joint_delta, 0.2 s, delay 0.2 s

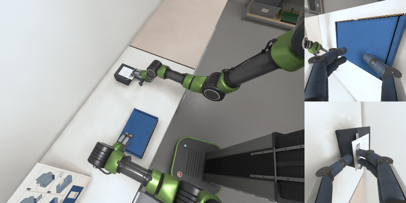R joints 17 12 69 3 -59 -7, 675 -380 79, 87 -16 -47, 46 -9 88, 11, tips 0 -15 146, 12 13 147, -12 14 147. L joints -7 17 80 4 -98 -94, 544 57 139, -16 -67 -72, 13 71 -69, 37, tips 0 27 145, 12 -27 147, -12 -27 146. Torso joints 805. Base. Camera 355 138 903, 16 -39 -91, -96 -29 -4

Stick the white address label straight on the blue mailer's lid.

R500510486500503500489t500508500i500491500m500492500 L500500500500500500501t500500500i500499500m500500500 B500500500
